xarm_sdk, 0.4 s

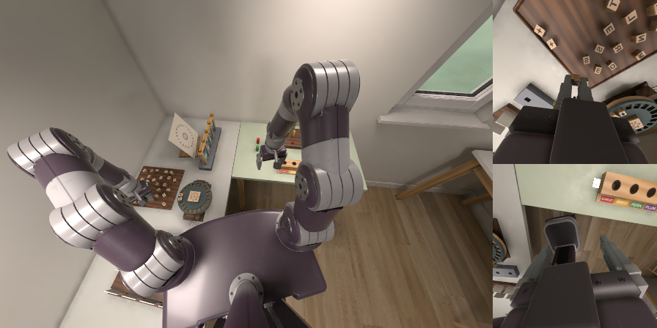R 357 -207 1009, 0 0 -100, 0 -100 0, 94. L 371 380 887, 1 1 -100, 38 -93 0, 16. Base. Camera 9 -14 1647, 50 -12 -86, -23 -97 0
right.set_servo_cartesian([357.5, -207.0, 1008.6, 179.9, 0.2, 0.0])
right.set_gripper_position(850)
left.set_servo_cartesian([370.9, 380.1, 887.0, -179.8, -0.5, 22.1])
left.set_gripper_position(144)
base.move(0.0, 0.0, 0.0)

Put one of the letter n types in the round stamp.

right.set_servo_cartesian([357.5, -207.8, 1008.6, 180.0, 0.1, 0.0])
left.set_servo_cartesian([339.2, 299.7, 925.0, -179.7, -0.2, 17.8])
left.set_gripper_position(0)
base.move(0.0, 0.2, 0.0)
